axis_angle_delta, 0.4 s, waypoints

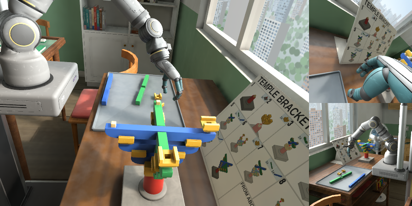R 533 -34 146, 5 2 -100, 59 -81 1, 40, tips 13 13 105, 20 66 106, 5 66 105. Base. Camera 398 -684 493, 11 85 -51, 99 -7 10

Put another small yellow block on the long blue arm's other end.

position: -1.2 13.4 -8.2; rotation: -0.12 0.17 0.98 15.8; gripper: 4.0; thumb: 0.0 0.0 0.0; index: 0.0 0.0 0.0; middle: 0.0 0.0 0.0
base: 0.0 0.0 0.0
